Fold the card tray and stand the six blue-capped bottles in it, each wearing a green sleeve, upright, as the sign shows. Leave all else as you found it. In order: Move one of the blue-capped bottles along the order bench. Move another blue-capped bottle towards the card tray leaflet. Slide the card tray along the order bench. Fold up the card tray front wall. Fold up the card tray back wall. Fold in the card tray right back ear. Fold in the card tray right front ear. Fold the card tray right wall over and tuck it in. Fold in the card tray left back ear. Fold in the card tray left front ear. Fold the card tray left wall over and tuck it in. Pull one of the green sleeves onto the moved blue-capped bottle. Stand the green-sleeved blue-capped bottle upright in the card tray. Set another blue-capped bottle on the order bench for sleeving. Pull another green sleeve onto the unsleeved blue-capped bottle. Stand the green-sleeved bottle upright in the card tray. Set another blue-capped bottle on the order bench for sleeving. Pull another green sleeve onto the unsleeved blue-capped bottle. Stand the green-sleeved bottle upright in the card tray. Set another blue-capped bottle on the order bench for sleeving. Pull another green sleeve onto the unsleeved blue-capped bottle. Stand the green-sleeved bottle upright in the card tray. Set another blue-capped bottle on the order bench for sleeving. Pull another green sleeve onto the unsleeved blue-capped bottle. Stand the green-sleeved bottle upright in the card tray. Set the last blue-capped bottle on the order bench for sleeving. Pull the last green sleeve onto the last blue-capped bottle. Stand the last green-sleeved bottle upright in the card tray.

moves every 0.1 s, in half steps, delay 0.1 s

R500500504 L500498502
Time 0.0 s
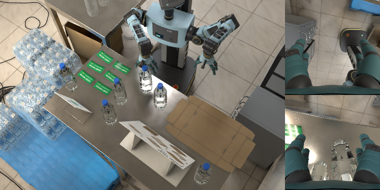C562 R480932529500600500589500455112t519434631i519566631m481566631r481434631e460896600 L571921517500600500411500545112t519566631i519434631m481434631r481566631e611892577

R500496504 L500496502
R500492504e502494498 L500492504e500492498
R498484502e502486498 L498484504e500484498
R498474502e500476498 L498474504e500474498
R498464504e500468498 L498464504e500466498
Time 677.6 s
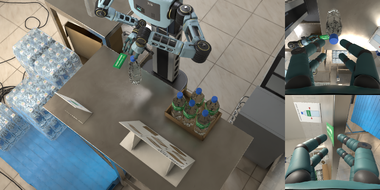C562 R444962584454517413508599515022t519481631i519519631m481518631r481481631e408908636 L467880520476595519439501421030t519523631i519477631m481477631r481523631e552844492

R492510508e510504520
R492504494e502500514
R488500480e498496514
R484500468e496494518
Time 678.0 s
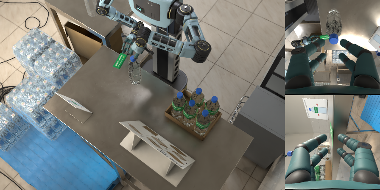C562 R442964584458509410504600508022t519481631i519519631m481519631r481481631e409908639 L467880519476595519439501421030t519523631i519477631m481477631r481523631e552844492

R484500466t500506500i500495500m500495500r500505500e496496518
R488500474e498498514
Rt500506500i500495500m500494500r500505500
Rt500506500i500495500m500494500r500505500
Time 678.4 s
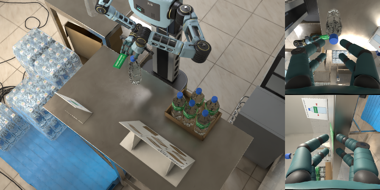C562 R440964579458509410504600508013t519486631i519515631m481515631r481485631e409907641 L467880519476595519439501421030t519523631i519477631m481477631r481523631e552844492

Rt500506500i500495500m500494500r500505500
Rt500506500i500495500m500494500r500505500
Rt500506500i500495500m500494500r500505500
Rt500506500i500495500m500494500r500505500
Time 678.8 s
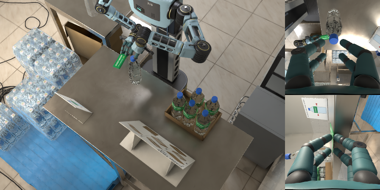C562 R440964579458509410504600508001t519493631i519510631m481508631r481490631e408907642 L467880519476595519439501421030t519523631i519477631m481477631r481523631e552844492

Rt500506500i500494500m500494500r500505500
Rt500506499i500493499m500493499r500506499
Rt500503498i500497499r500508499
Rt500505498i500495498m500495498r500505498
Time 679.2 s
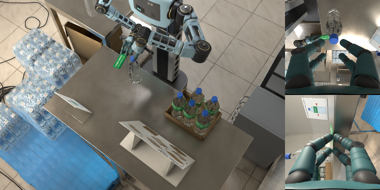C562 R440963579458509410504600508000t519494633i519509633m481506633r481491633e408907642 L467880520476595519439501421030t519523631i519477631m481477631r481523631e552844492

Rt500508497i500492497m500492497r500507497
Rm500492496
hold
hold
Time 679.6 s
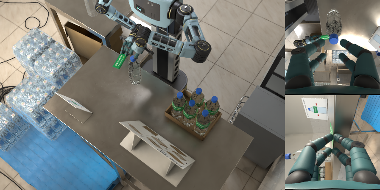C562 R440963579458509410504600508000t519495633i519510633m481506633r481491633e408907642 L467880520476595519439501421030t519523631i519477631m481477631r481523631e552844492

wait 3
R500490498508502496500r500507497 L504506498508500510500t500494500i500506500m500505500r500494500
R502480494516506492500 L508512496516500522500
R504470492522508488500 L512518494524500532500t500494500i500506500r500494500
R504464488528510486500 L514520492528500536500t500494500i500506500m500505500r500494500
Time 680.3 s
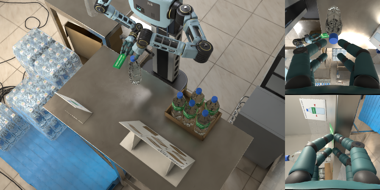C562 R440962579456515411506599513000t519495633i519510633m481506633r481491633e407907642 L467881519471593523439501421021t519518631i519481631m481481631r481518631e555845493

R504456482536514480500 L514522490528500538500t500494500i500506500m500505500r500494500
R502446474544518474500 L512524492530500538500t500494500i500506500m500505500r500494500
R502438470550520468500 L512522492528498538500t500494500i500506500m500505500r500494500
R500436466554520464500e474480488 L512522492528498536500t500494500i500506500m500505500r500494500
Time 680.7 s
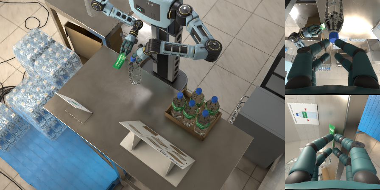C562 R440956576452537420519593531000t518495633i519510633m481507633r481491632e403903644 L469884518453581537439501421007t519511631i519488631m481486631r481512631e568850498

R492434462556516462500e470480478 L512522492528498536500t500494500i500506500m500505500r500494500
R486434460556512460500 L512522492528500538500i500506500m500505500r500495500
R480434456556508458500 L512524490528500538500m500505500
R476436456556506458500 L510522490528498538500m500505500
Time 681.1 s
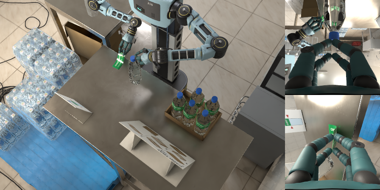C562 R438947570456567441540574554000t518495633i519510633m481507633r481491632e399900642 L470887517439564548439500421000t519506632i519492632m481491631r481506632e578853504

R476442458554504458500 L510524492530498536500t500496498i500505498m500502499r500496498
R474448462550502460500 L510522492528498536500t500497498r500496498
R474454464548500462500 L508516494520498526500
R474456466546500462500 Lt500497498i500506497m500503498r500496498
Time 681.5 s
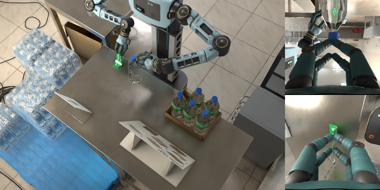C562 R434938563474591467555542572000t518495633i519510633m481507633r481491632e393896633 L472891515428541556439500421000t519506632i519493632m481492631r481505631e583854508

R474458468544500466500 L502504500t500496498r500495498
R476460472540500468500 Lm500504499
R480460474538500470500e486478444 Lt500496499
R482462478534500472500e482470446
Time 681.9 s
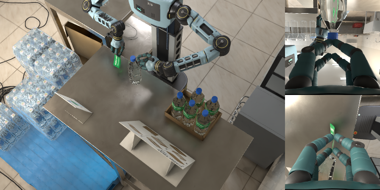C562 R431933559490599488560515579000t518495633i519510633m481507633r481491632e391894625 L472892515426538556439500420000t519506631i519494632m481492631r481505631e583854508

R486470484526500478500e484472458
Lt500497498
Li500505498
hold
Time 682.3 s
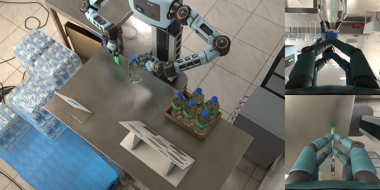C562 R430929556499600499560501580000t518495633i519510633m481507633r481491632e390890620 L472892515426538556439500420000t519506631i519493632m481492631r481505631e583854508

Lt500497499
hold
hold
hold
